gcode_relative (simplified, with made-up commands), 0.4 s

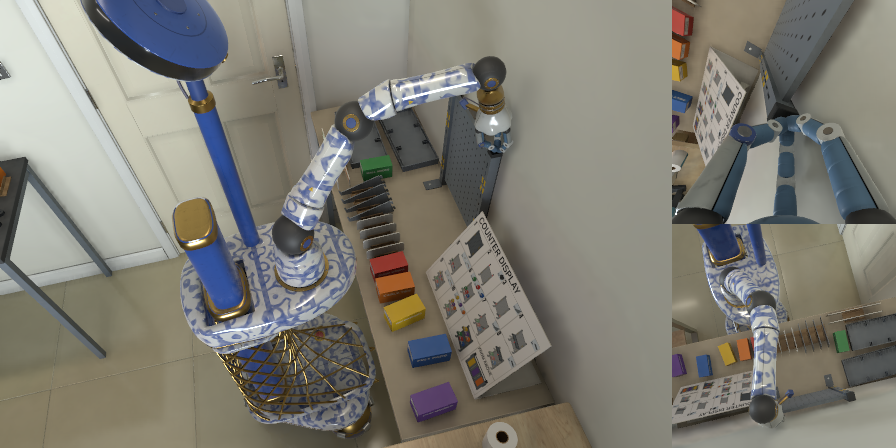R 627 2 1247, 23 -2 -97, 97 -9 24, 0, tips 0 -2 145, 6 6 146, -5 7 146. Base. Camera 8 -838 2217, 12 60 -79, 95 -29 -8

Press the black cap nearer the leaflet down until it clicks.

G91 G1 X0.4 Y0.3 Z7.8 A0.0 B0.0 C0.0 S45.0
M100 (thumb) 0.0 1.5 -1.3
M100 (index) -1.2 -0.5 -1.6
M100 (middle) 1.6 -0.6 -1.3
